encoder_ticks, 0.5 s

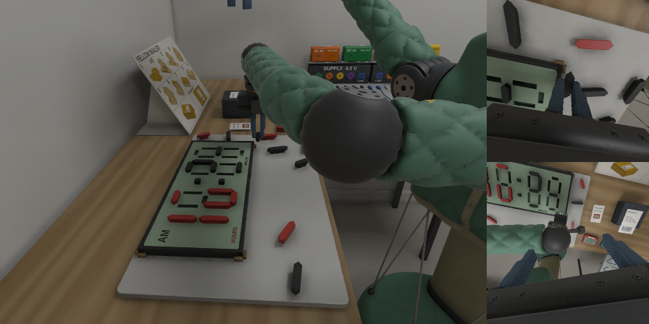R joints -4 126 31 110 -47 98 -146, 555 -419 408, 0 0 -100, 0 -100 0, 110. L joints 100 -9 -89 94 100 -88 -12, 522 -376 65, 0 0 -100, -91 41 0, 13. Torso joints 464. Camera 832 403 450, -28 -82 -50, -94 33 -3
2002,3485,2406,3294,1511,3163,392,110,3188,1950,1031,3122,3183,1046,1916,13,464

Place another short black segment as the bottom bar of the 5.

2003,3484,2405,3295,1510,3163,392,110,3184,1994,1021,3096,3181,1041,1851,0,465
